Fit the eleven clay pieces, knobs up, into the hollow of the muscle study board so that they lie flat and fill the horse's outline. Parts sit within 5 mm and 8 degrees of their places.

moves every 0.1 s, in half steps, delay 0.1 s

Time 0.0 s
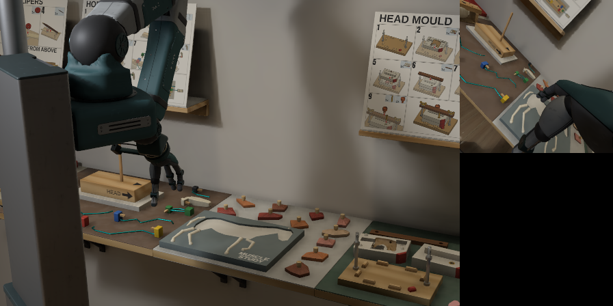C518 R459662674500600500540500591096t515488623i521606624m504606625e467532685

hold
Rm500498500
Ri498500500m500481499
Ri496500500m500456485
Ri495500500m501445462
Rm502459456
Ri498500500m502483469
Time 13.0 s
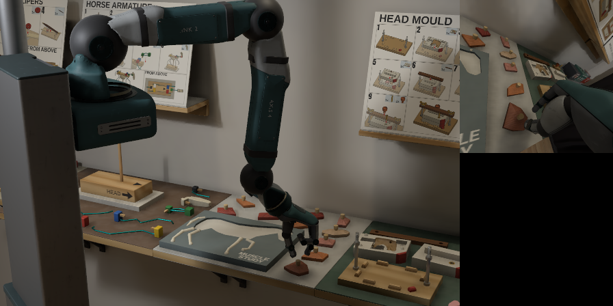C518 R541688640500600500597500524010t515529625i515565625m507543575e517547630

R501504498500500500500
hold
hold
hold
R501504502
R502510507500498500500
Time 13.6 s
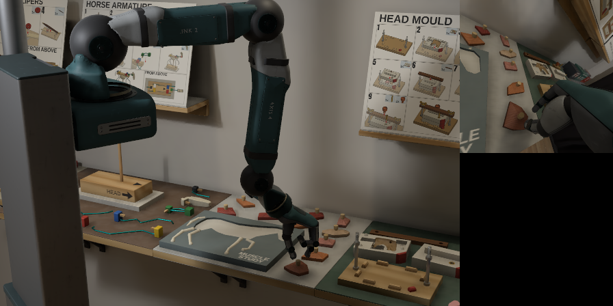C518 R541689640500600500597500524010t515529625i515565625m507543575e517548630

R501524511
R498532514500496500500t500506500i501495500
R496528511
R498516508i501495500
R499508504t500503499i500498499m500500499
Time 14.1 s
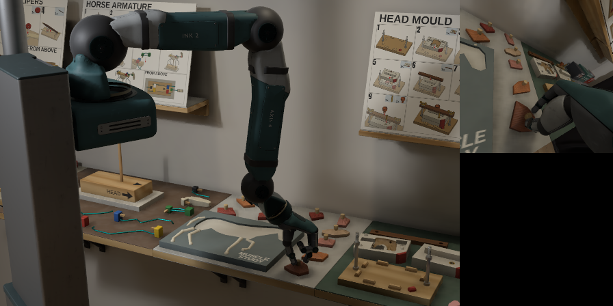C518 R541695642500600500597500526003t515534625i516560625m507543575e517554632

Rt500504499i500496499m500500497
Rt500504499
Rm500500497
Rm500500497
Rm500500497
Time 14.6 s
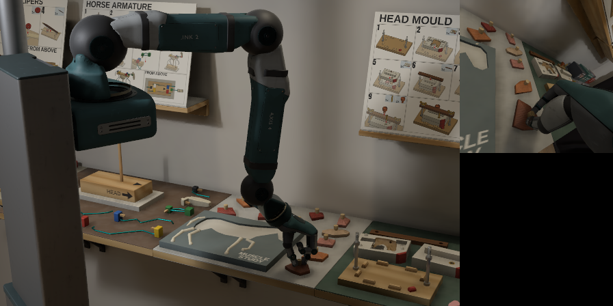C518 R541695643500600500597500526001t515536624i516559625m507544571e517555632

hold
R500494500
R500486500
R498466501502502501500
R490452505505506504500t500502500i500499500
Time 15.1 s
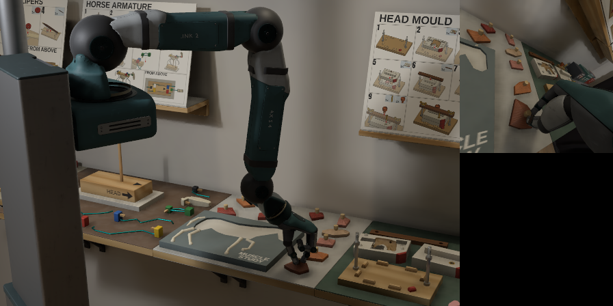C518 R541693643500600500597500526000t515538624i516556625m507544569e517553632

R476448511513520512500t500498501i500502501m499500506
R459456519523534520500
R444472527529548528500m500500504
R434490532532556531500
R428500537532560533500t500499500
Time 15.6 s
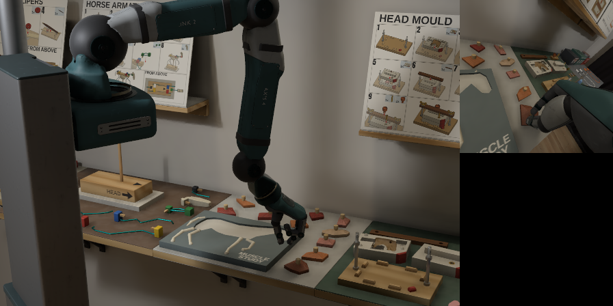C518 R529683649486596524599516495000t515537625i516558626m506543574e515541636

R439502529525550528500
R468500517
R492500506
R500500500500500500500
hold
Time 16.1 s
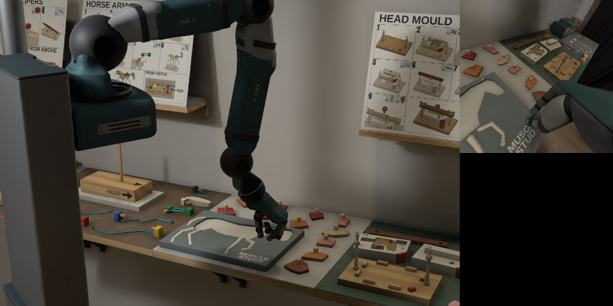C518 R521683653481590538593530476000t515536625i516558626m506543574e513540641

hold
Rt500493500i499507500
hold
hold
hold
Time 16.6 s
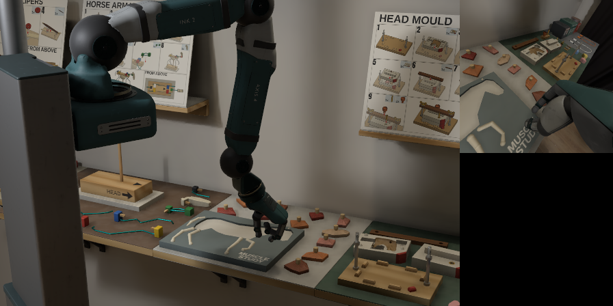C518 R521683653481590538593530476009t515530625i515564625m506543574e513540641

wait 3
R500498500
hold
R500498500
hold
hold
R503500497499498498500
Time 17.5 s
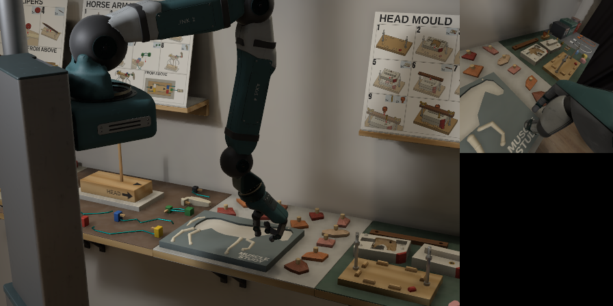C518 R521683653481590538593529476010t515529625i515565626m506543574e513540641

R510500495497492495500
R527498485491480489500
R542498477482466482500
R557498469474454475500
R565502466470448470500
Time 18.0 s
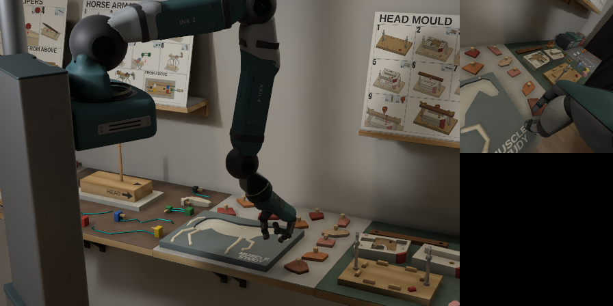C518 R529682648485596523599516495010t515529625i515565626m506543574e515540636

R562512469469450472500
R550524473472458477500
R533526481480472483500
R518520489490486491500
R506514495
